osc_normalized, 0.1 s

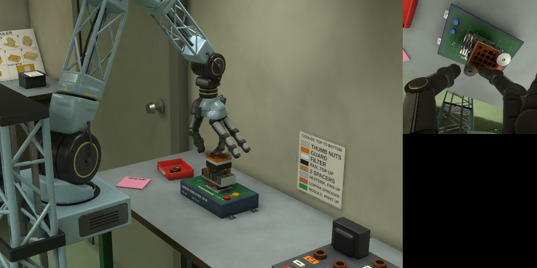R 622 127 185, 1 0 -100, 31 -95 0, 33, tips 0 -30 176, 30 125 157, 0 27 178, -30 124 157. Camera -611 -1433 896, 58 75 -32, 79 -61 0

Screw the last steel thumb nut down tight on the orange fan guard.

[0.005, -0.003, 0.002, -0.001, 0.000, 0.275, 0.55, 0.000, 0.000, 0.000, 0.000, 0.000, 0.000, 0.000, 0.000, 0.000, 0.000, 0.000, 0.000]
